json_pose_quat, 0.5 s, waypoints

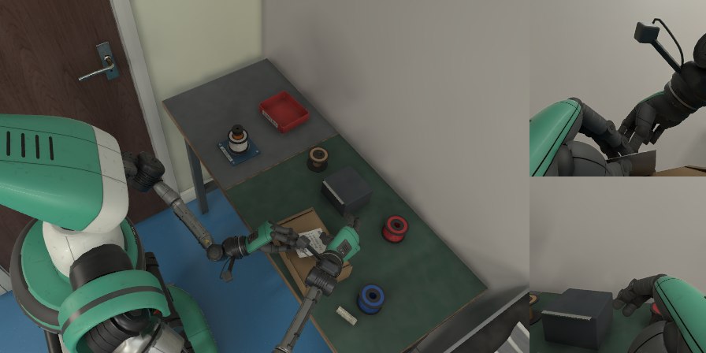R 634 -121 119, 29 69 -66, 92 -1 40, 69, tips 15 5 124, 24 89 125, 6 89 125, -10 40 66, -22 39 60. L 508 -113 102, 81 -50 -30, -42 -14 -90, 0, tips 16 -41 124, 24 -52 125, 7 -54 124, -10 -43 56, -22 -42 51. Base. Camera 154 -591 1235, 28 52 -81, 89 -46 1
{"right": {"position": [0.634, -0.121, 0.119], "rotation": [0.124, -0.590, -0.693, -0.395], "gripper": 0.069, "thumb": [0.015, 0.005, 0.124], "index": [0.024, 0.089, 0.125], "middle": [0.006, 0.089, 0.125], "ring": [-0.010, 0.040, 0.066], "little": [-0.022, 0.039, 0.060]}, "left": {"position": [0.508, -0.113, 0.102], "rotation": [0.194, -0.509, 0.626, -0.559], "gripper": 0.000, "thumb": [0.016, -0.041, 0.124], "index": [0.024, -0.052, 0.125], "middle": [0.007, -0.054, 0.124], "ring": [-0.010, -0.043, 0.056], "little": [-0.022, -0.042, 0.051]}, "base": [0.000, 0.000, 0.000]}

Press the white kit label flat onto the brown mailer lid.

{"right": {"position": [0.632, -0.121, 0.109], "thumb": [0.014, 0.005, 0.124], "little": [-0.021, 0.039, 0.060]}, "left": {"rotation": [0.193, -0.509, 0.626, -0.559], "thumb": [0.016, -0.040, 0.124], "index": [0.024, -0.053, 0.125], "middle": [0.006, -0.055, 0.124], "little": [-0.021, -0.041, 0.051]}}
